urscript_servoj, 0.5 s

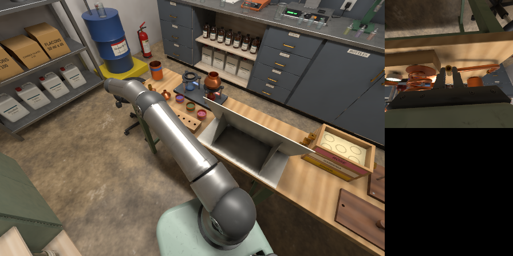R joints -16 72 12 42 -55 69 -81, 785 124 48, 32 -55 -77, 85 53 -3, 16. Torso joints 481. Base. Head -21 53. Camera 2 123 704, 56 -22 -80, -36 -93 0
servoj([-0.2814, 1.2643, 0.2039, 0.7334, -0.9647, 1.1979, -1.4086])
rq_move(218)
set_torso([0.481])
set_base([0.000, 0.000, 0.0000])
set_head([-0.3731, 0.9214])

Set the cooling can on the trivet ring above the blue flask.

servoj([-0.2582, 1.1531, 0.2386, 0.7074, -0.8868, 1.2883, -1.4523])
rq_move(238)
